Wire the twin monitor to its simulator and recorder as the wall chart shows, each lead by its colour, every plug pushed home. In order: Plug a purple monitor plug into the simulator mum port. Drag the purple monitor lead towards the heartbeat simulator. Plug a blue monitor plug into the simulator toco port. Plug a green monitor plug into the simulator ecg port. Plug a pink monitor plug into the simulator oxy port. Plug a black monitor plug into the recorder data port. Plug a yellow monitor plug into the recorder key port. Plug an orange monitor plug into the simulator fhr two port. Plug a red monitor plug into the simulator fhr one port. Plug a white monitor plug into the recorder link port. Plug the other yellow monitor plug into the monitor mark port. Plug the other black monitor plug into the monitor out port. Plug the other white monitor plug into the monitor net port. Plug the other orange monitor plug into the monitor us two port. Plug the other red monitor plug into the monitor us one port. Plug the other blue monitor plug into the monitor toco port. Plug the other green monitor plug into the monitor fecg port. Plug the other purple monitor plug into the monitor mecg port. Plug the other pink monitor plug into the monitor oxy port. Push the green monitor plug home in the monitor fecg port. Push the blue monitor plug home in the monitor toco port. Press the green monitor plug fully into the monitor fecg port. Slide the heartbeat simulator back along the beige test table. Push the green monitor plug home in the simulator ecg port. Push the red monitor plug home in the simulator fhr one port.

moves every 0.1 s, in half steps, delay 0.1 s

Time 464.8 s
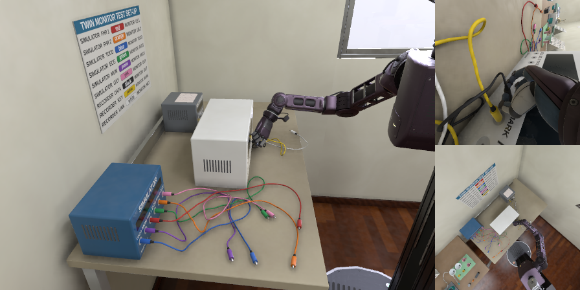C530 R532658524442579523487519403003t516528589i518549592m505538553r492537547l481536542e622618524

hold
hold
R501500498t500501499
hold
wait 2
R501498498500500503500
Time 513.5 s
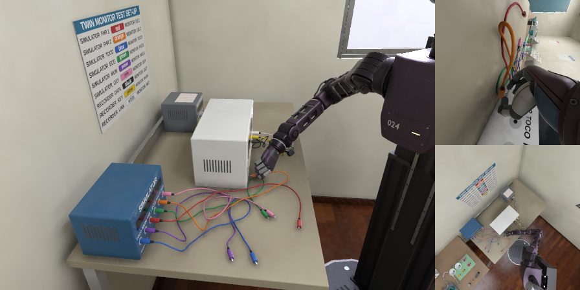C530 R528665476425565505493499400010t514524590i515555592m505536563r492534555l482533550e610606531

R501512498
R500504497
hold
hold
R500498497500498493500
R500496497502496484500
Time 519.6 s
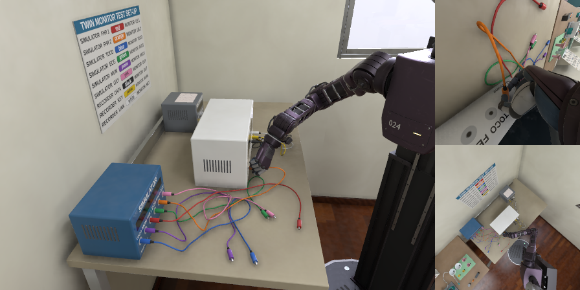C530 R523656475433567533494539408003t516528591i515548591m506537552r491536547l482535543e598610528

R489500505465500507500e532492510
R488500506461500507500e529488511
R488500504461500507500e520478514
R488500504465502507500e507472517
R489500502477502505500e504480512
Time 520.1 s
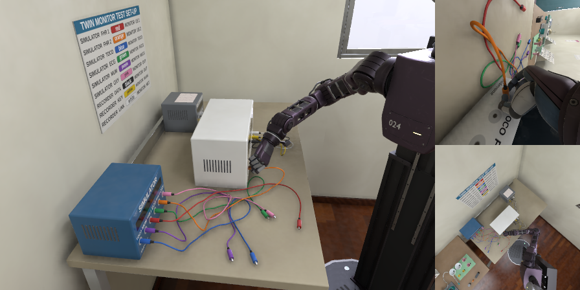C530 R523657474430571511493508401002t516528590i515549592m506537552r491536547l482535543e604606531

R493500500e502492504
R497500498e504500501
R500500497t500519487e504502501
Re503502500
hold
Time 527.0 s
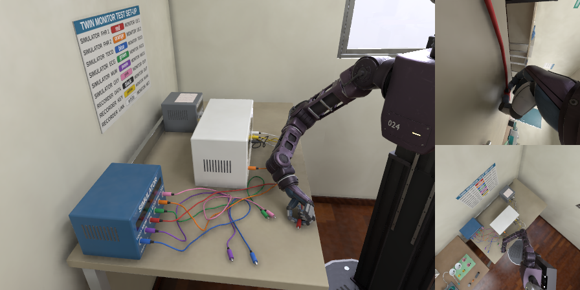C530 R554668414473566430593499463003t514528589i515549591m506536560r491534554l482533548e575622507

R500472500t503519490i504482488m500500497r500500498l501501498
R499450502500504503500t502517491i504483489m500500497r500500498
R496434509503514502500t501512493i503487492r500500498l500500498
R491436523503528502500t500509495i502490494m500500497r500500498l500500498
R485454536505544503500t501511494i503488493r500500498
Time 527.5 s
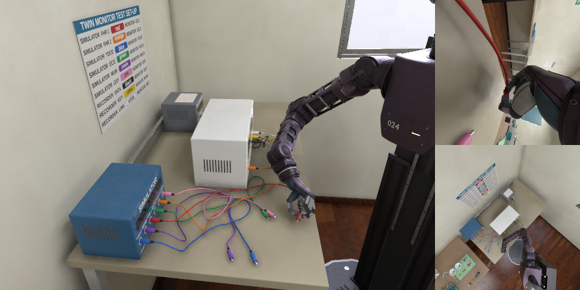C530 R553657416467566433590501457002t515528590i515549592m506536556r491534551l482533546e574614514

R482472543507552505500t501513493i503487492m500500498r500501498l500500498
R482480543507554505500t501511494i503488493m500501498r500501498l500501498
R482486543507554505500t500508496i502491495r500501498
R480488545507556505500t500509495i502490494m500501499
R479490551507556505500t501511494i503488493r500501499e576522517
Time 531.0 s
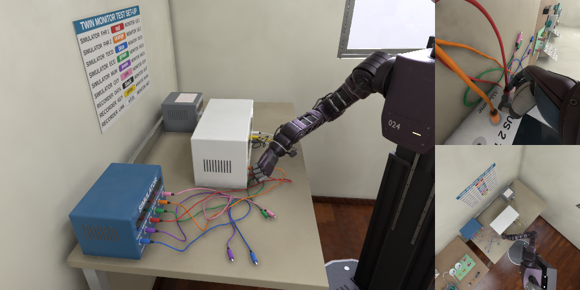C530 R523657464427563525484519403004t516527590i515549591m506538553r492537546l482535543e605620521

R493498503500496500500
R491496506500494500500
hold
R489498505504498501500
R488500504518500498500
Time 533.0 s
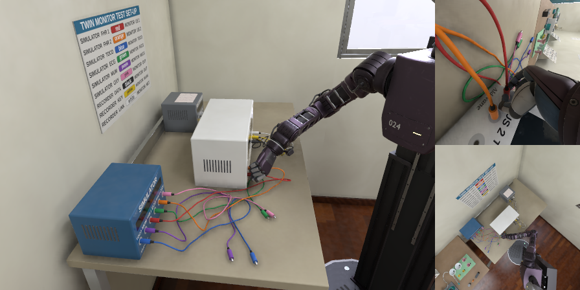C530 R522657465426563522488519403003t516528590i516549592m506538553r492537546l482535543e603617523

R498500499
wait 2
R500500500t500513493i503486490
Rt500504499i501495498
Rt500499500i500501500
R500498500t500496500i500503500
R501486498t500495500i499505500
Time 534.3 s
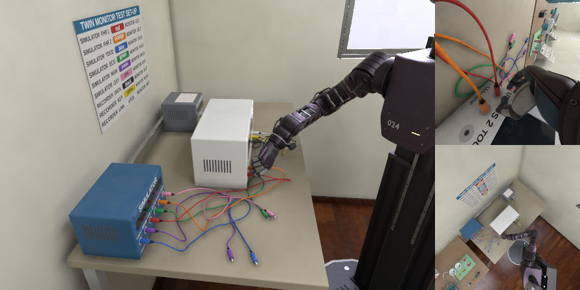C530 R525648465426563522487519403010t515524590i515555592m506537555r492535549l482535544e604614525

R513482495i499499499m500500505r500500502l500500503
Rr500500502l500500502
Rm500500502l500500501
Rr500500502l500500501
Rr500500502l500500501
R500494497e500494500
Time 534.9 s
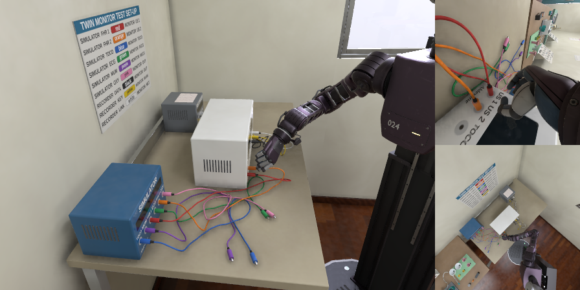C530 R527645464426563522487519403010t515523591i515555591m506537562r492534553l482534549e604614526

R500480497r500500502e500480500
R500466497e502466501
R501454498l501499501e499456502
R501448498e498452503
R501448498e498452503
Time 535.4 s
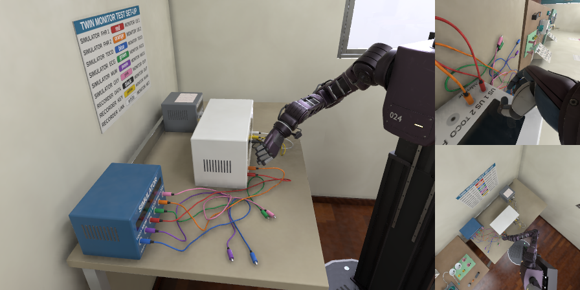C530 R527636464426563522487519403010t515523591i515555591m506537562r492534555l482533550e604605526

R500454497e499454502
R500458497e500456500
R498458499e500456500
R500456497e500456500
R500456497e500454500
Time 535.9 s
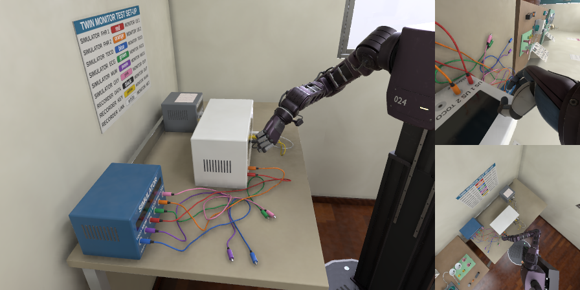C530 R527624464426563522487519403010t515523591i515555591m506537562r492534555l482533550e604594526

R501456498e502454501
R501456498e502456501
R500458497e500458500
R500460497e500458500
R500466497e503460500
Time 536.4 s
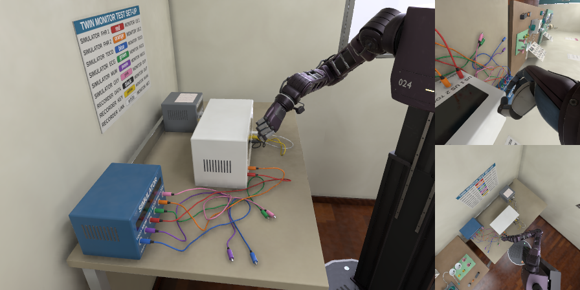C530 R527613464426563522487519403010t515523591i515555591m506537562r492534555l482533550e604583526

R501478498e504468498
R500490497e504484498
hold
hold
hold
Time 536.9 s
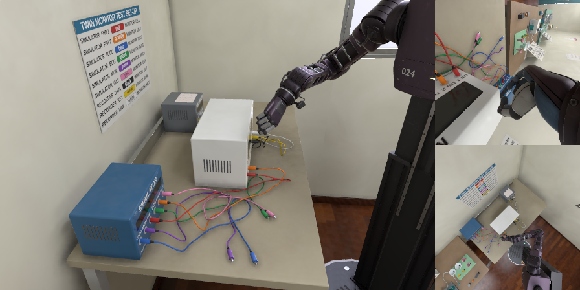C530 R527611464426563522487519403010t515523591i515555591m506537562r492534555l482533550e605579526

B503504500
B509514497
B517527493
R499498487 B525538490
B531545488
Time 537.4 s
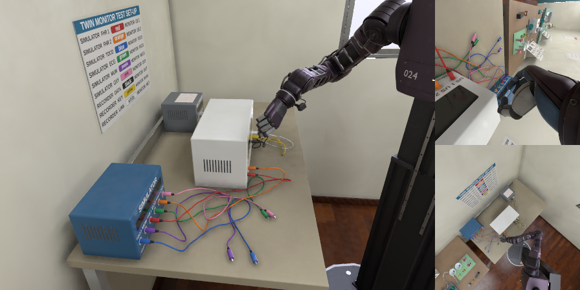C530 R526611455426563523486519403010t515523591i515555591m506537562r492534555l482533550e604580514

B534549487
B534550486
B532547487
B528541489
B521531492
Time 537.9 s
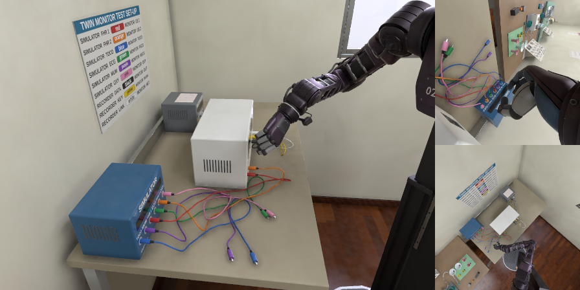C530 R522610430427563527481520404010t515523591i515555591m506537562r492534555l482533550e604579487

B513520495
hold
hold
hold
hold
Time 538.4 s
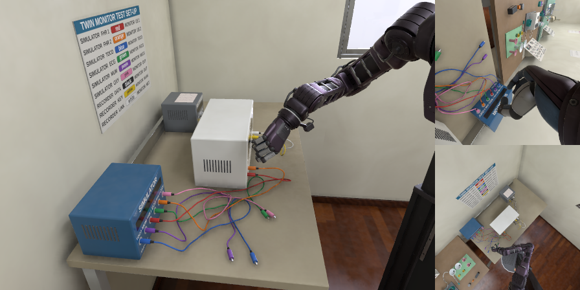C530 R522611426427563528480519404010t515523591i515555591m506537562r492534555l482533550e604579482

hold
hold
hold
hold
R497508493492508494500t500499500i500502500
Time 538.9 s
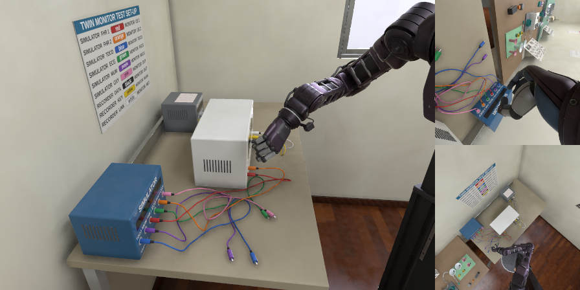C530 R522610426427563528480519404010t515523591i515555591m506537562r492534555l482533550e604579481

R494520484484516488500
R491530474476524483500
R489536470470530476500
R488540469465534473500
R488542469462536473500
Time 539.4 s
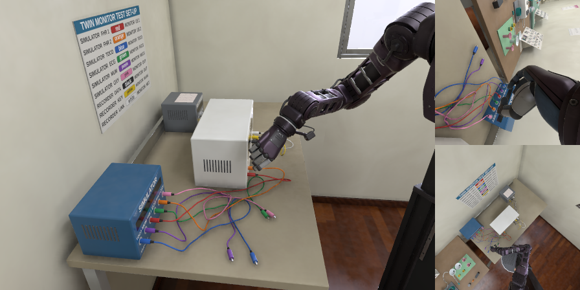C530 R520619420446580526461503408012t515523591i515557591m506537562r492534555l482533550e602590472

R489542470464536475500
R489544470464536475500
R488544472465534473500
R488542472465534473500
R488544472462536473500
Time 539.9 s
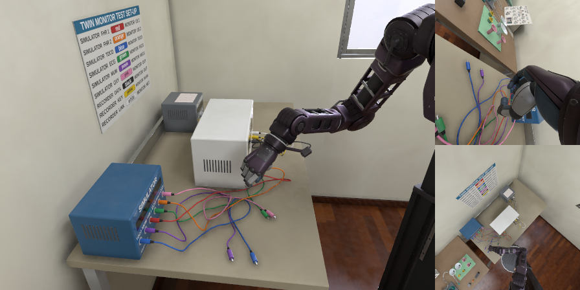C530 R518631412474596510433489427012t515523591i515557591m506537562r492534555l482533550e601600457

R488544472464536475500e500530438
R490544473464536475500
R490544473465536473500
R490546473465536473500
R490546473464536475500
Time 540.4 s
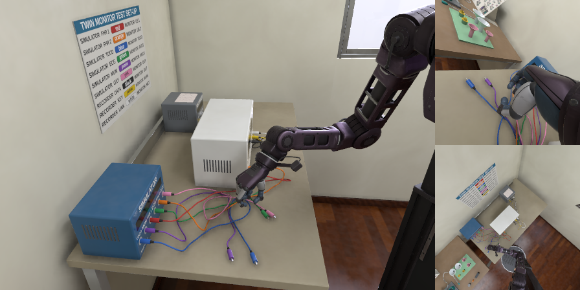C530 R516643405497598482411490456012t515523591i515557591m506537562r492534555l482533550e601607442

R490544476467534477500
R492540477469530478500e490508469
R494532481476524483500e490502490
R495522487484518488500
R499512494492510494500
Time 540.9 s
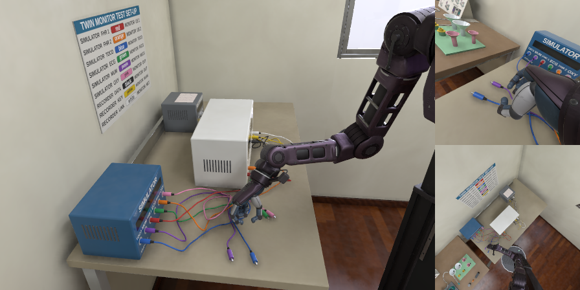C530 R514652399507591458402499481012t515523591i515557591m506537562r492534555l482533550e599609436

hold
hold
hold
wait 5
R503510485500498500500e495498507
R506524467500496500500e493498507
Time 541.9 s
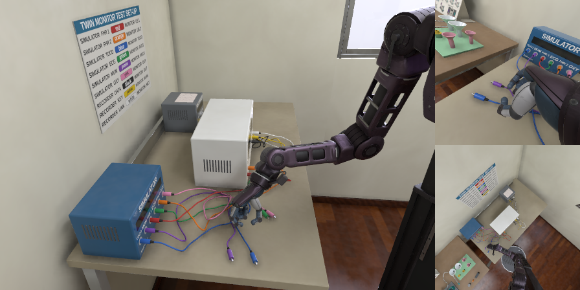C530 R514653399507590457402500483012t515523591i515557591m506537562r492534555l482533550e599609436

R510538451500494500500e491502491
R512546442500492500500e489502485
R510548451500494500500e484500491
R507548466502496501500e483498493
R504542483e486500492
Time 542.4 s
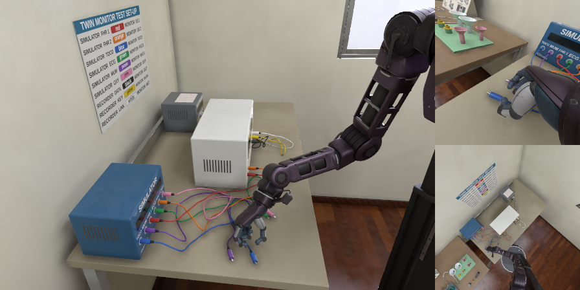C530 R517664387510590457403500477012t515523591i515557591m506537562r492534555l482533550e595609433

R502532494e490500493
R501518498
R501506498
hold
hold
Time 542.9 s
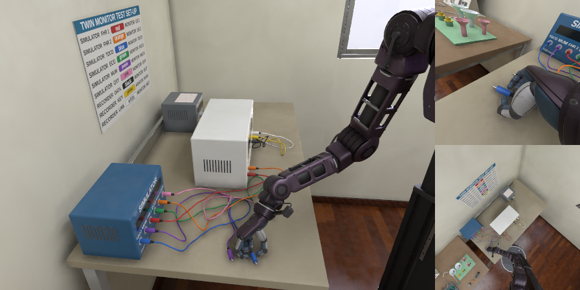C530 R517669386510590458403500477012t515523590i515557591m506537562r492534555l482533550e594609432

Rt500505500i501495500
R501500498
Ri500495500
Ri500495500
Ri500495500
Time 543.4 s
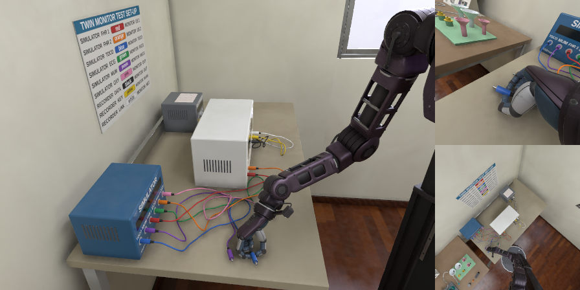C530 R517669386510590458403500477004t515527590i515551592m506537562r492534555l482533550e594609432

Rt499497500i500499500
Rt500505497i501494496m500500499r500500499l500500499
Rt502514492i503487491m500500497r500500497l500500498
Rt503519489i504484488
Rt502515493i503486492m500500497l500500498
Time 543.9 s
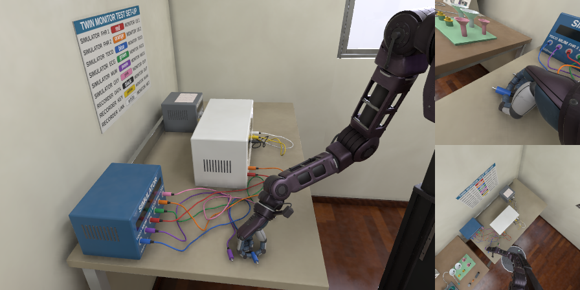C530 R517669386510590458403500477002t515528589i516548590m506537559r492534553l482533548e594609432

R507490497t501509496i502491496m500500497r500500498l501500498
R515472496t500507497i501492497r500500498
R531466490500496500500m500500497r500500498l500500498
R554474482500492500500r500500498l500500498
R572484478501488498500t502510495i502490494m500500498r500500498e544498528
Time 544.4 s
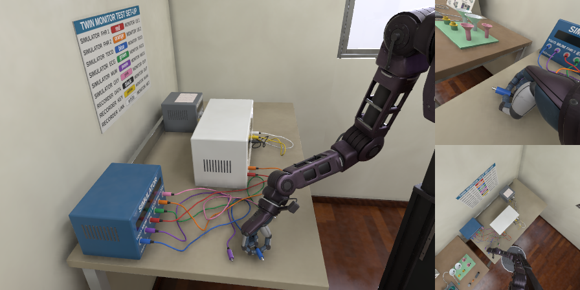C530 R523664384511590458403500474002t514528590i515548591m506537555r492534550l482533545e601609434

R579490475500486500500t502512494i503488493m500500498r500500498l500501498e543494533
R579494475498486499500t502514493i503487492m500501498
R580496473498486499500t502516491i503485490r499501499
R580494473498486499500t503518490i504484489l500501499
R580494473500486500500t502514493i503488492r500501499
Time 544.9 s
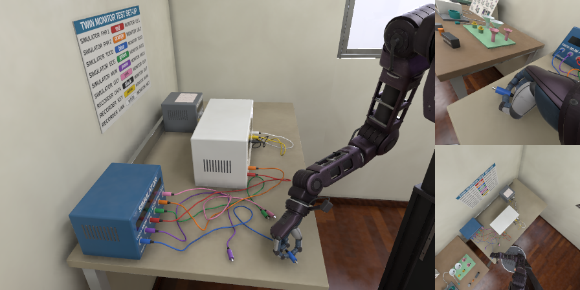C530 R544662379516590459407500463002t515528590i516547591m506538553r491535548l482534543e613607439

R580496473500486500500t501509496i501492495m500500499r500501499
R578496472500486500500t501508496i502493496e533488523
R577494474500486500500r500501499
R579494475500486497500t501509496i502491495
R577496474500486497500t501508496i500492495
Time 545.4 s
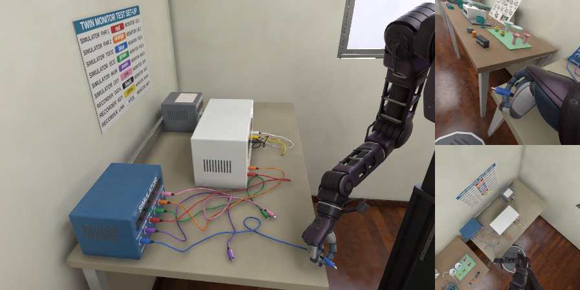C530 R565660373521590462412500452002t514528590i517548591m506538552r492536547l482535543e624604443

R575496474500486500500
R565496477500488500500m500500501e521488515
R549496483498490499500e510490517
R530500489t502509496i502491495e505494511
Ri502492496
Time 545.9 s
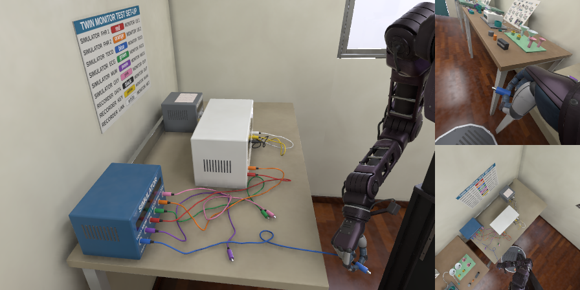C530 R580660368525590464417500444003t515528590i516548591m506538553r492536547l482535543e630602445

R502500497t501508497
hold
hold
hold
hold
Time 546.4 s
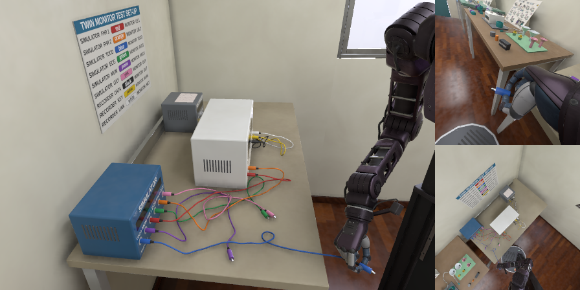C530 R580660368525590463417500444003t514528590i517547591m506538553r492536547l482535543e630602445

R498502496
hold
hold
hold
R497490515501508498500
R496478534502520497500
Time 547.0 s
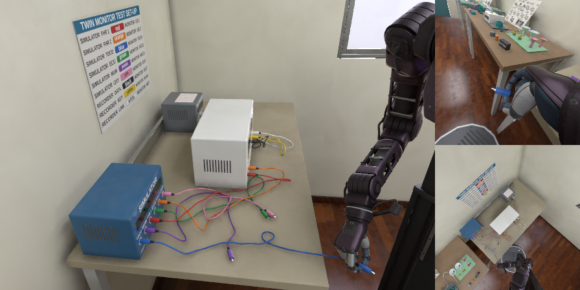C530 R580659369525590463416501445003t514528590i517547591m506538553r492536547l482535543e631601446

R493466551502532494500t503509496e544474517
R491458565503542492500t503511495i500490494e549466520
R488452580501548491500t503513494i501489493e553460525
R486452588503552490500t502515492i500487491e553456525
R486454593503554490500t503516491i500485490e548454526
